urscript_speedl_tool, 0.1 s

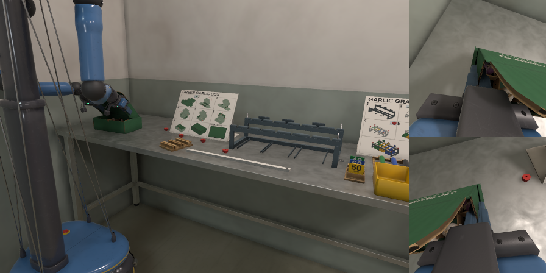R -452 311 1620, 34 63 70, 89 3 -46, 6. L -651 312 1713, 32 63 71, 92 -3 -39, 6. Base. Camera 435, 0 27 96, 100 -1 0

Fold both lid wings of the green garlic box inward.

speedl(in_tool([0.000, 0.000, 0.000, 0.00, 0.00, 0.00]), a=5) # right
rq_move(254) # right
speedl(in_tool([-0.007, -0.001, 0.006, 0.00, 0.06, 0.02]), a=5) # left
rq_move(205) # left
set_base([0.000, 0.000, 0.00])
